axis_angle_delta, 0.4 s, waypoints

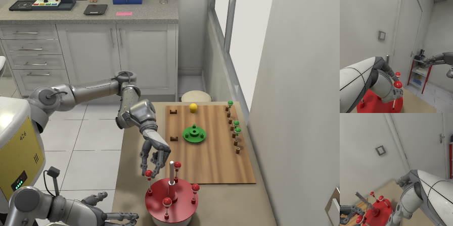R 509 -122 258, 43 73 -53, 85 -52 -2, 104, tips 9 -10 133, 25 112 135, 7 113 135, -11 113 131. L 550 53 205, -9 -77 -63, -90 34 -28, 10, tips 15 -32 134, 16 -68 135, 7 -48 68, -12 -47 60. Base. Camera 752 -586 986, -16 76 -62, 98 20 0

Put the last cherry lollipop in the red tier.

right position: 0.0 0.0 0.0
left position: 0.1 -0.2 -2.2; gripper: 0.0; thumb: 0.0 -1.5 -0.4; index: 0.2 1.5 -0.5; middle: 0.0 0.0 0.0; ring: 0.0 0.1 0.0
base: 0.0 0.0 0.0
